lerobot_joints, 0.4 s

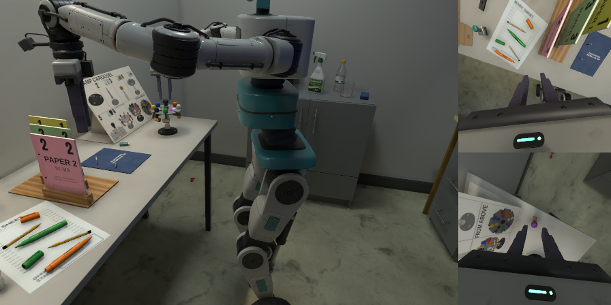R joints 90 66 -106 65 -83 75 -94, 486 -547 877, 1 0 -100, -100 -3 -1, 39. L joints 96 41 -84 72 91 -101 44, 557 290 1038, 0 0 -100, 21 -98 0, 32. Torso joints 387. Base. Camera 222 1006 1313, -5 -89 -44, -100 5 2
{"right_j1.pos": 90.5, "right_j2.pos": 66.0, "right_j3.pos": -106.3, "right_j4.pos": 64.7, "right_j5.pos": -82.7, "right_j6.pos": 75.4, "right_j7.pos": -94.0, "right_grip.pos": 30, "left_j1.pos": 95.8, "left_j2.pos": 40.7, "left_j3.pos": -83.6, "left_j4.pos": 72.1, "left_j5.pos": 91.1, "left_j6.pos": -101.2, "left_j7.pos": 43.7, "left_grip.pos": 25, "t1.pos": 386.8, "forward.pos": 0.0, "left.pos": 0.0, "turn_left.pos": 0.0}

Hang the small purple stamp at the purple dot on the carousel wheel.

{"right_j1.pos": 89.1, "right_j2.pos": 65.5, "right_j3.pos": -106.3, "right_j4.pos": 64.2, "right_j5.pos": -82.5, "right_j6.pos": 74.0, "right_j7.pos": -94.1, "right_grip.pos": 30, "left_j1.pos": 95.8, "left_j2.pos": 40.7, "left_j3.pos": -83.6, "left_j4.pos": 72.1, "left_j5.pos": 91.1, "left_j6.pos": -101.2, "left_j7.pos": 43.7, "left_grip.pos": 25, "t1.pos": 386.8, "forward.pos": 0.1, "left.pos": -0.1, "turn_left.pos": 0.0}
